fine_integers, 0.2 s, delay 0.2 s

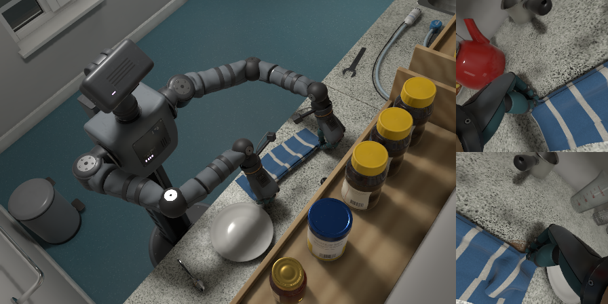R 426 150 952, -19 4 -98, 97 -16 -20, 0, tips 13 38 125, 21 50 126, 2 49 126, -13 47 122, -27 49 109. L 470 416 953, -24 4 -97, -96 16 25, 0, tips 15 -41 125, 22 -52 126, 4 -50 125, -13 -47 122, -28 -49 109. Camera 866 -317 2136, -45 36 -82, 76 64 -14
42619,14966,95236,-22739,-19256,1819,0,1294,3841,12525,2141,5023,12560,189,4862,12642,-1276,4718,12175,-2711,4859,10915,47032,41587,95280,19167,-22629,-2783,0,1452,-4118,12506,2217,-5201,12620,425,-5027,12540,-1286,-4669,12157,-2758,-4901,10950

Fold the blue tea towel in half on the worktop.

41797,15027,96053,-22744,-19265,1822,0,2066,7935,10287,1859,2815,11519,493,3662,11942,-1276,4710,12175,-2702,4855,10915,46324,41769,96172,19172,-22632,-2792,2,2004,-8022,10274,1877,-2784,11417,497,-3945,11969,-1286,-4661,12157,-2750,-4897,10950
